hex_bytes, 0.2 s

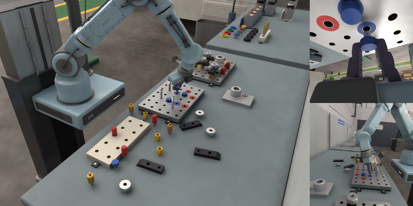R 115 603 1049, -21 94 27, -77 1 -64, 22. Base. Camera 667, 0 56 83, 100 0 0

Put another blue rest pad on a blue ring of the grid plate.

81180582F7D27FA812FE8800800800
